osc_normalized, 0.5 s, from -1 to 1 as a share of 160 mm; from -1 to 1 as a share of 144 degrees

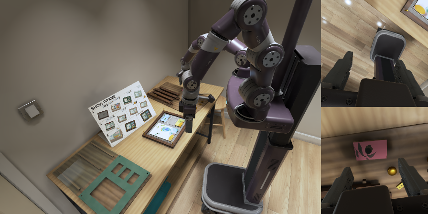R 470 -481 84, 0 1 -100, -92 39 0, 85. L 316 266 321, 2 0 -100, 11 -99 0, 78. Base. Camera 225 854 870, 28 -75 -60, -95 -29 -9

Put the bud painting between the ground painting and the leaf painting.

[-0.023, -0.119, -0.064, -0.001, 0.000, -0.033, -0.81, -0.001, -0.004, -0.002, 0.000, 0.000, 0.000, -0.66, 0.000, 0.000, 0.000]
